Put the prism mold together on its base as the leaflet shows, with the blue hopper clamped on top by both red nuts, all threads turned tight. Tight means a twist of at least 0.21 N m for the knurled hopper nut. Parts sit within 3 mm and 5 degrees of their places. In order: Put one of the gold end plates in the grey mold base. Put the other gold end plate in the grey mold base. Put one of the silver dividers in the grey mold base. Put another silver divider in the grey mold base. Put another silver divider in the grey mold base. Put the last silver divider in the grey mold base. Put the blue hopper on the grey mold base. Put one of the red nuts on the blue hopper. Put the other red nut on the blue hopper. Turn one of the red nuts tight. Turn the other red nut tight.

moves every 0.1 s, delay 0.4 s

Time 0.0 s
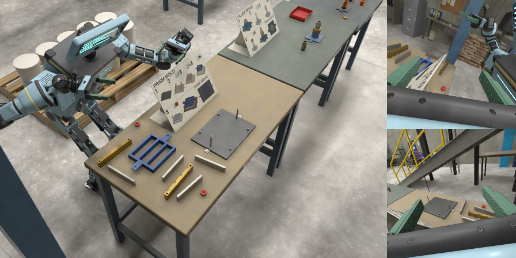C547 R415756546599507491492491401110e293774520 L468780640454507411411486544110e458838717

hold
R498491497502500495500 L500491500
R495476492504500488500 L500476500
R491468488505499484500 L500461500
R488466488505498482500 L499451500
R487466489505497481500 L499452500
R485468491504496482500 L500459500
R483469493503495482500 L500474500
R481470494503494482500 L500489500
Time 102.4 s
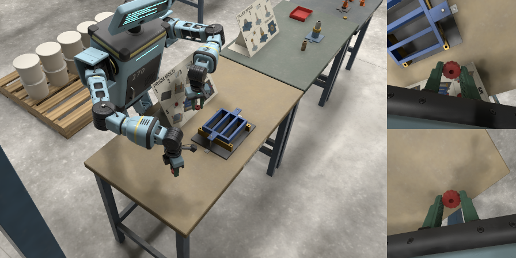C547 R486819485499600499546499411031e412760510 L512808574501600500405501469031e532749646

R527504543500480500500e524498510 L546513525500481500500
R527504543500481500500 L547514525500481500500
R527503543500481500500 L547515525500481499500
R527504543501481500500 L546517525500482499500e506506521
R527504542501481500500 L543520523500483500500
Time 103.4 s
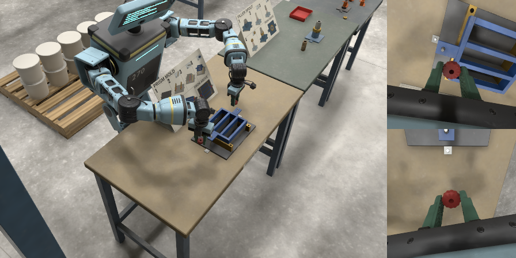C547 R514823533499600500594501465031e436761522 L562825602500600500448500414031e545758675

R513520520499491499500 L500500500
R506513509
R502504502501499500500
hold
R499500500500500500500
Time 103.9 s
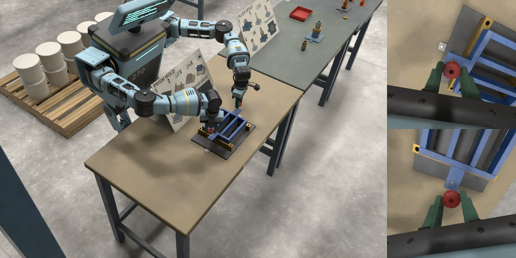C547 R527830553500600499600500496031e451765535 L566831604501600500454501411031e546762677

hold
hold
R500500500500483500500 L500500500500480500500
R500500500500467500500 L500500500499460500500
R500500500499461501500 L500500500499454500500
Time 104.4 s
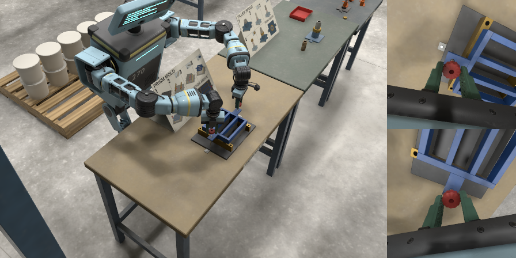C547 R527832555500600500600500498031e452767536 L566831604501600500454501411031e546762677

R500500500499461501500 L500500500500453500500
R500500500500461500500 L500500500500453500500e499495498
R500500500500461500500 L500500500500453499500
R500500500500461500500 L500499499500453499500
R500501501500461500500 L499500500500453500500
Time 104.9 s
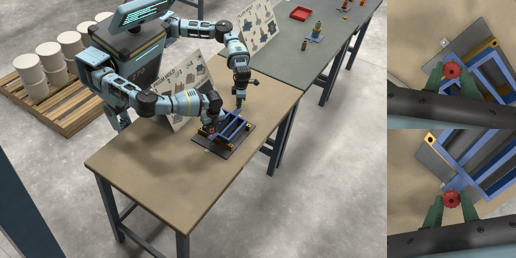C547 R527832555500600499590501544031e452767537 L566831604500600500508500400031e546762677

R501500500500461500500 L500500500499453500500
R500499500500463501500 L500500500499456500500
R500499500500477501500 L500500500500473500500
R500500500500492500500 L500500500500490500500
hold
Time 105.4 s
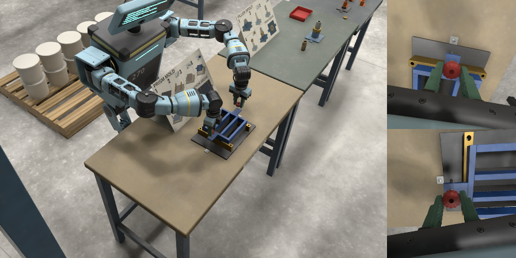C547 R527832555500600499543501590031e452767537 L566831604500600500578500437031e545760676

hold
R500508499 L500507500
R501515499500500499500 L499514499499500501500
R501514500 L499514499
R500508500 L500508499499500500500
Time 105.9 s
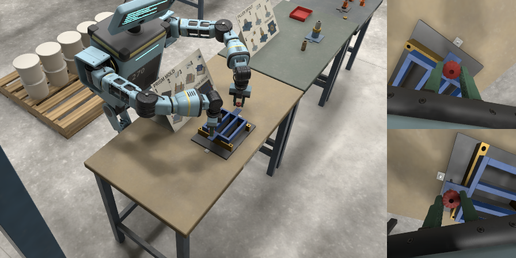C547 R528832555500600499509501600031e453767537 L566831604500600500597500475031e545760676

R500505500 L500505500
R500505500 L500505501
R500503500
hold
hold
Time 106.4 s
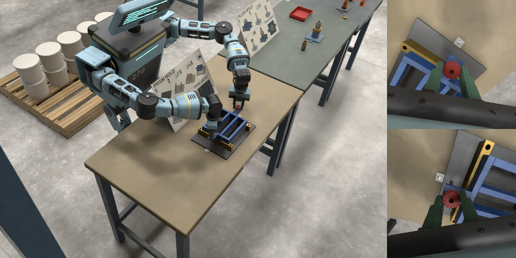C547 R528837555501600500509500600031e452770537 L566836604499600499597500476031e545763676

R500502500500523500500 L500502501500523500500
R500502500501546500500e501498500 L500502501500546500500
R500502500501554500500 L500502501500555499500
R501502500500555500500 L500502501500555499500e501500499
R501502500501556500500 L500502500500555499500
R501502500501556499500 L501502500500556499500
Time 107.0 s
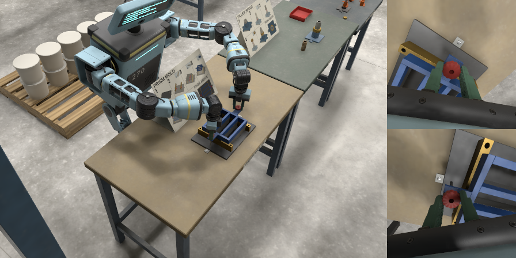C547 R528838555500600499513500599031e453771537 L566836604500600498596500471031e545764676

R501502501500555499500 L501502500500556500500
R501502501500555499500 L501502500500555500500
R502502501501555499500 L501502499500555499500
R502502501501555499500 L501502499499555499500
R502502501501555499500 L501502499499555500500e500500500
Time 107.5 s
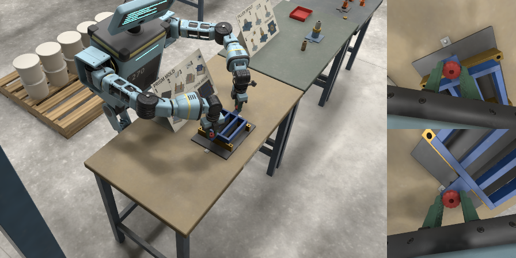C547 R527838554500600500591500541031e453770537 L566837604500600499526499403031e546764676

R503502500500556499500 L501502499500556500500
R503502500500556499500 L500502498500556500500
R503502500500555499500 L500502498500555500500
R503502500500555499500 L500502498499555500500
R503502499500555498500 L500502498499556500500
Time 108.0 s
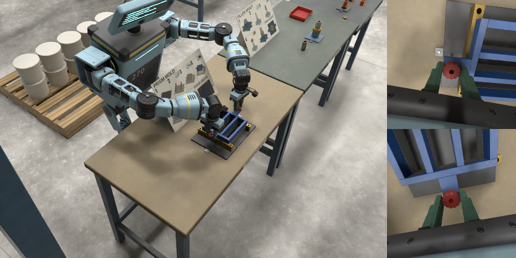C547 R527838554500600500576500435031e453770537 L566837604500600499423499436031e546765677

R503502499500555499500 L499502498500556499500
R503502499500556499500e501497501 L499502498500555499500e500499499
R503502499500556499500 L499502498499555500500
R503502498500555499500 L499502498499556500500
R502502498500555499500 L498502498500556500500
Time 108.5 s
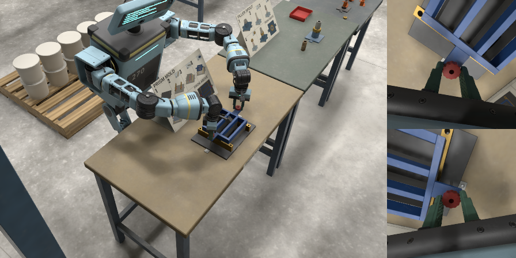C547 R527838555500600500482500402031e453770537 L566837604499600499406500534031e546767677

R502502498500556499500 L498502499500555500500
R502502498500556499500 L498502499500556500500
R502502498500555499500 L498502499500556500500
R502502498500555499500 L498502499500555500500e500499500
R501502498500552499500 L498502500500551500500
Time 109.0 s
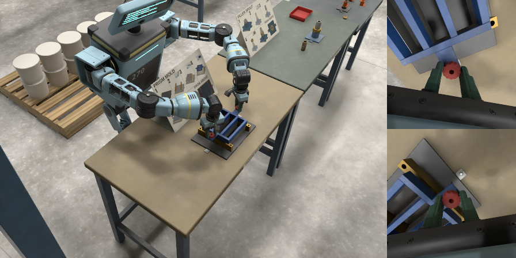C547 R527838555499600500406499465031e453769537 L566837604500600499481501598031e546767677

R501502498500533499500 L498502500500533500500
hold
hold
hold
R501502498499501499510 L498502500501501501510
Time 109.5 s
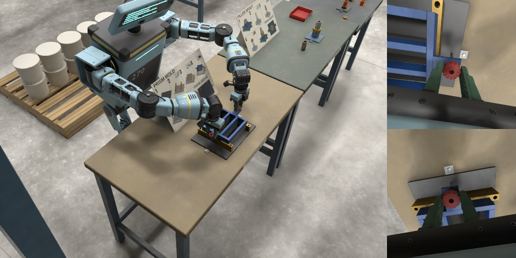C547 R527838555500600500421500562031e453769537 L566837604500600498573501568031e546767677

R501502499499501499509 L498502500501501501509
R500501500
R500500500500500500500
R500500500500488500500 L501499500500487500500
R500500500500466500500 L501500500500465500500
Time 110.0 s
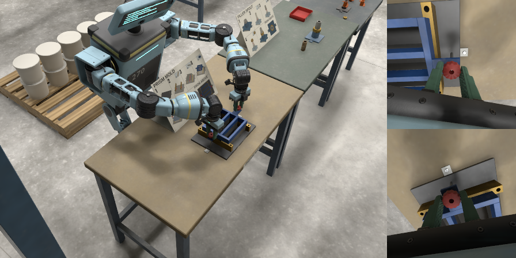C547 R528839555500600500428500569039e453769537 L566837604500600498580501560032e546767677

R500500500500451500500 L500501500500451500500
R500501500500446501500 L500501500500446501500
R500501500499445501500 L500500500500446501500e500497500
R500500500499445500500 L500500500500446500500
R500500500500446500500 L500500500500445500500
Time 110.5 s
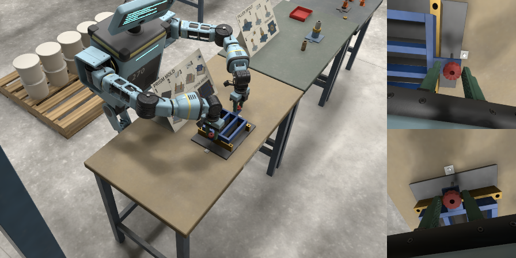C547 R528839555501600500414501551040e453769537 L566837604500600499563501577040e546768677

R500500500500446500500 L500501500500445501500
R500500501500446500500 L500501500500445501500
R500500500500446500500 L500500500500446500500
R499500500499446500500 L500500500500446500500e500496500
R499500500499445500500 L500500500500445501500
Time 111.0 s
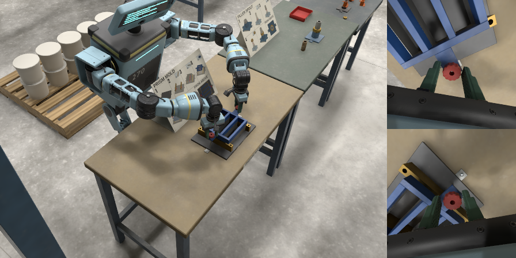C547 R528839554500600500412500452040e453770537 L566837604500600499466501594040e546767677

R500500499500445500500e500497501 L499500500500445501500
R501501499500446500500 L500500500500446500500
R501500500500446500500 L500500500500446500500
R499501501500446501500 L500502501500445501500
R500500500499446500500 L500500500500445501500
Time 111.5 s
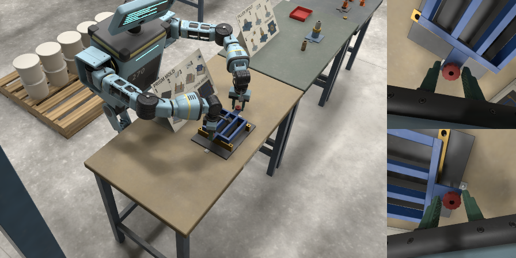C547 R527838555500600499496499400040e453770537 L566837604499600498402500519040e546766677

R500500500499445500500 L500500500500446501500e500496499
R500500500500445500500 L500500500500446500500
R500500500500446500500 L500500500501446500500
R500500500500446500500 L500500500500445501500
R500500500499446500500 L500500500500445501500
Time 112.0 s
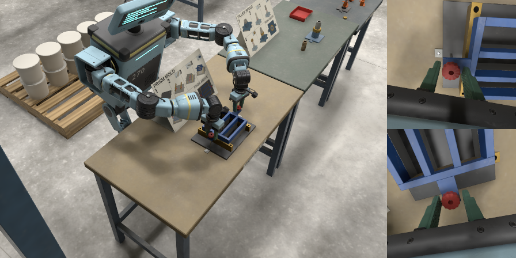C547 R528839554500600499584499445040e453770537 L566837604499600498434498425040e546766677

R500500500499446500500 L500500500500445501500
R500500500500446501500 L500500500500446500500e500496498
R500500500500446501500 L500500500501446500500
R500500500499446500500 L500500500500446501500
R500501500499458500500 L500500500500458501500
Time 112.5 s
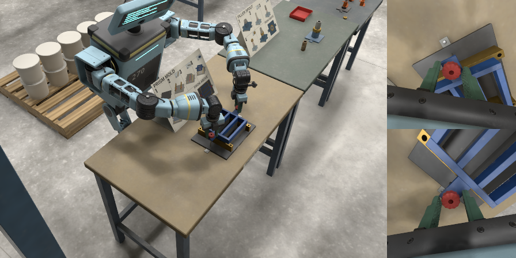C547 R528839554501600500594499535040e452771537 L566837604499600498521498402040e546765677

R500500500500480500500 L500500500500480500500
L500500500500495500500
hold
R500500500500500500500
hold
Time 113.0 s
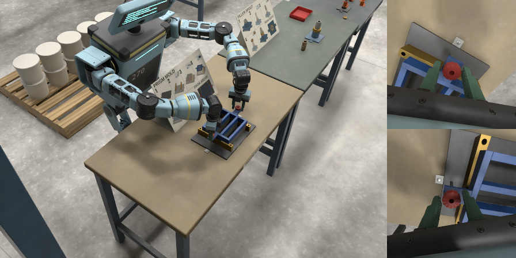C547 R528839554501600499516501599040e453771537 L566837604499600498596500471040e545764676

hold
R500500500500500500480 L500500500500500500480
hold
hold
hold
R500500500500513500500 L499500500500512500500
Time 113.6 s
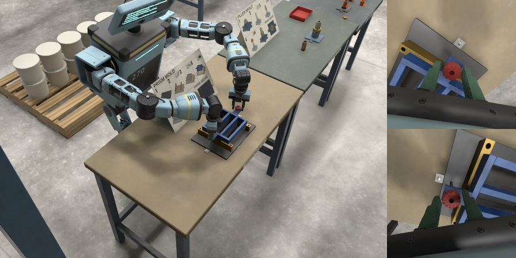C547 R528838554501600500511500599040e453771537 L566837604499600498597500475040e545764676

R500501500500535500500 L499500500500534500500
R500501500500549500500 L499500500500550500500
R500501500501553500500 L499500500500555499500
R500501500501555500500e501497500 L499500500500555499500e500499500
R500501501501555500500 L499500500500555499500
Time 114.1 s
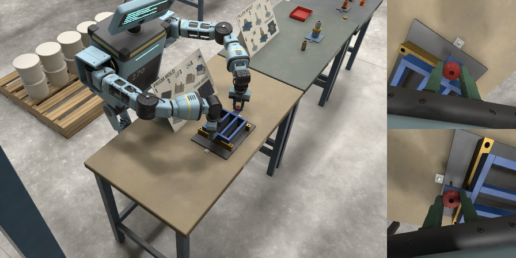C547 R528838555501600500519500598031e453771537 L566837604500600498595500468030e545764676

R500501501500554499500 L499500499500555500500
R501501501500554499500 L499500499499555500500
R501501501501555499500 L499500499499555500500
R502501501501555499500 L499500499500555500500
R502501501501554499500 L499500499499555500500
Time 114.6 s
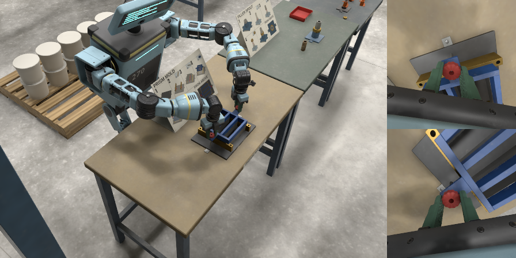C547 R527838554500600500592500538031e453770537 L566837604500600499525499403030e545765676

R502501501500554499500 L499500499499556500500e500499501
R502501501500555499500 L499500499500556500500
R503501501500555499500 L499500499500555500500
R503501500500555499500 L499500499499555500500
R503501500500555499500 L499500499499555499500
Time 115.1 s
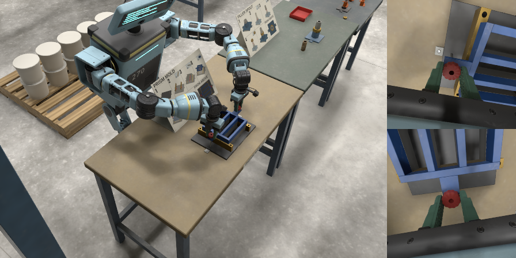C547 R527839554500600500580500440031e453770537 L566837604499600499430499428030e546766677

R502501500500554499500 L499500499499555499500
R502501499500554498500 L499500499500555500500
R502501499500555499500 L499500499500556500500e500498500
R502501499500555499500 L499500499499556499500
R502501499500555499500 L499500499500555499500
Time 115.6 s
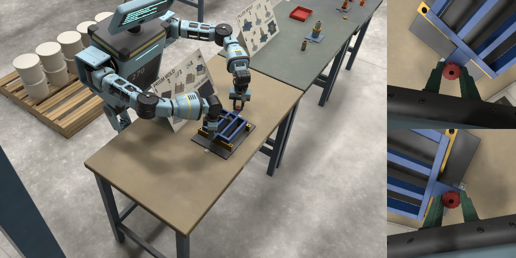C547 R527839555499600500489500401030e453770537 L566837604500600499403500524030e546767677

R502501499500555499500e501496501 L499500499500555500500
R502501499500555499500 L499500499500555500500
R502501499500555499500 L499500499500555500500
R502501499500555499500 L499500499500556500500
R501501499500554499500 L499500499499556500500
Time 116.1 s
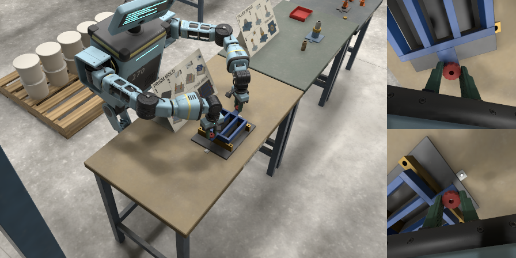C547 R527839555499600500409499459030e453770537 L566837604500600499471501596030e546767677

R501501499500542499500 L499500499499543500500
R501500499500520499500 L499500500500520500500
R501500499500505499500 L499500500500505500500
hold
hold
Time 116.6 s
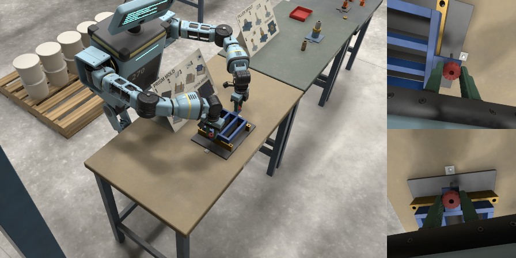C547 R527839555500600500418500557030e453769537 L566838604499600499568501573030e546768677

R501500499500500499510 L499500499500500500510
hold
hold
hold
hold
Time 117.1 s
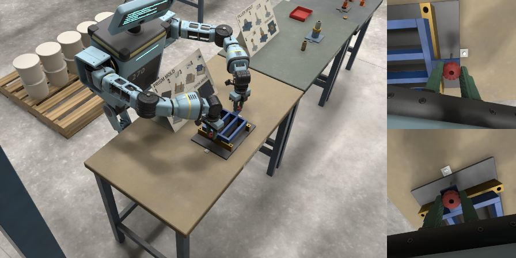C547 R527839555500600500430500571030e453769537 L566838604499600499581501559030e546768677

hold
hold
hold
R500500500499487500500 L500500501500487500500
R500500500499465500500 L500500501500465500500e500496500
R500501500500450500500 L500501500500451500500
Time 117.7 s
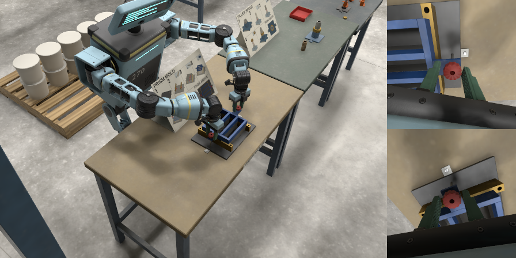C547 R528839555500600500430500572040e453769537 L566837604499600499581501559040e546768677

R500501500500446500500 L500500499500446500500
R500501500499446500500 L500500500500445501500
R500499500499446500500 L500499500500446501500
R500499500499445500500 L500500500500446500500
R500500500500445500500 L500501500500445500500e501496500
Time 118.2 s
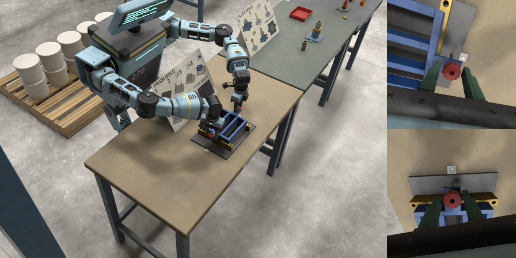C547 R528839555501600500406501534040e453769537 L566837604500600499547501588040e545767677

R500500500500446501500 L500500500500445500500
R500500500499446500500 L500500500500445500500
R501499500499445500500 L500499500500446501500
R500501500500445500500 L500500500500446501500
R500501500500446500500 L500501500500446500500
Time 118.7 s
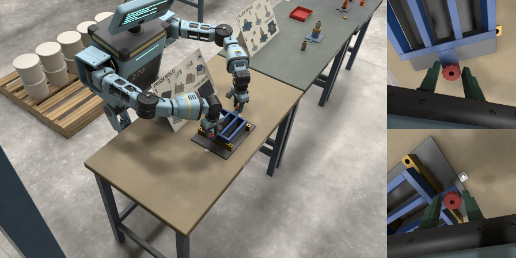C547 R528839555501600500423500436040e453770537 L566838604500600499448501585040e546767677

R500500499500446500500 L500500500500445500500e500497500
R500500500499445500500 L500500500500445500500
R500500500499445500500 L500500500500445500500
R499500500500446500500 L500500500500446501500
R500500500500446500500e500497501 L500500500500446501500
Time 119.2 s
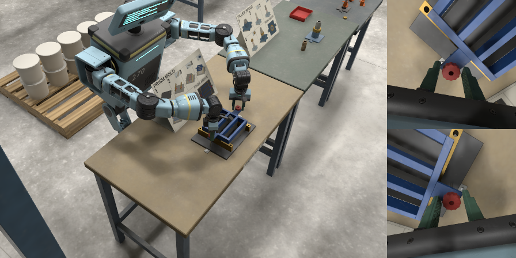C547 R528839555500600500515500401040e453771537 L566838604499600499400499499040e546767677

R500500500499445500500 L500500500500445500500
R501499500499445500500 L500500500500445500500
R500501500500445501500 L499501500500446501500e500497499
R500500500500446501500 L500500500500446501500
R500500500500446500500 L500499500500445500500
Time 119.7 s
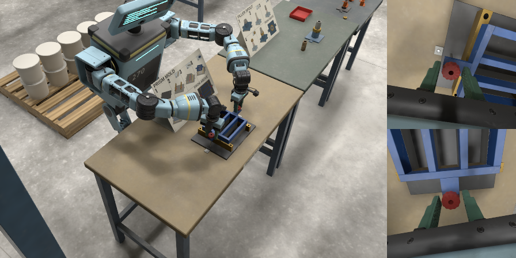C547 R528839554501600500593499463040e453771537 L566838604499600499450498413040e546766676

R500500500499445500500 L500500500501445500500
R500500500499445500500 L500500500500446501500
R500500500500445500500 L500500500500446501500e500496499
R500500500500458500500 L500500500500458501500
R499500500500480500500 L500500500500479500500
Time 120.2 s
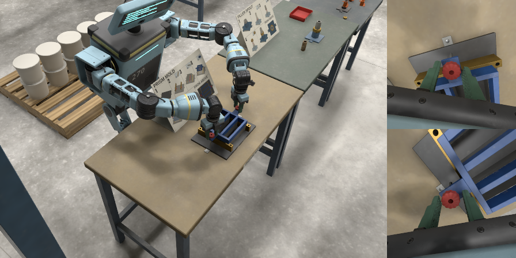C547 R528839554500600500579500561040e453771537 L566838604500600498550499413040e545765676

hold
R500500500
hold
R500500500499500500480 L500500500500501500480
hold
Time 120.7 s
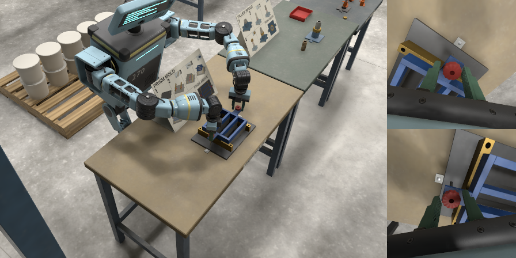C547 R528839554501600500511500599040e452771537 L566838604499600498597500475040e545764676

R500500500500500500500 L500500500500500500500
hold
R500500500500513500500 L499500500500512500500
R500500500500535500500 L499500500500534500500
R500500500501549500500 L499500500500550500500
